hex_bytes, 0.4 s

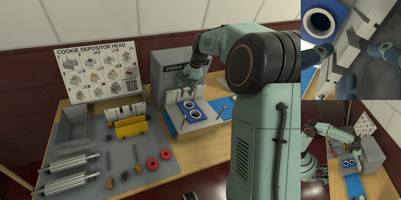R 204 453 562, -5 99 14, -29 -14 95, 54, tips 0 -35 147, 30 18 147, -30 18 146. Base. Camera 1437, 0 70 71, 100 0 0

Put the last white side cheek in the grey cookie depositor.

B357BC67A8008008009EC800800800800800800800800800800800800
